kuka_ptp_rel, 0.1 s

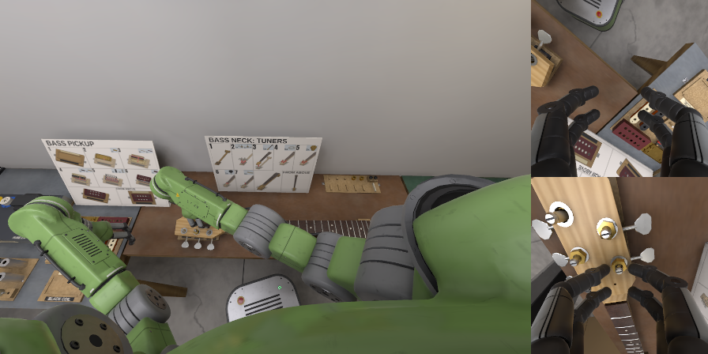R joints -45 17 49 25 130 129 -154, 426 125 73, -10 -19 -98, 88 -48 0, 23, tips 18 -19 147, 18 19 146, -18 19 147, -18 -20 147. L joints 35 -27 76 62 123 144 21, 385 412 134, 0 0 -100, -39 92 0, 55, tips 19 36 147, 18 -36 147, -18 -36 147, -18 35 147. Torso joints 839. Base. Head -16 57. Camera 100 -17 793, 52 -15 -84, -28 -96 0

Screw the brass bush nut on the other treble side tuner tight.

R: PTP_REL {A1 0.01, A2 0.28, A3 -0.61, A4 0.00, A5 0.31, A6 -0.52, A7 0.16}
R: GRIP(17.6)
R: SET_thumb({thumb_x 0.0, thumb_y 2.5, thumb_z 0.0})
R: SET_index({index_x 0.0, index_y -2.8, index_z 0.1})
R: SET_middle({middle_x 0.0, middle_y -2.6, middle_z 0.0})
R: SET_ring({ring_x 0.0, ring_y 2.6, ring_z 0.0})
L: GRIP(55.1)
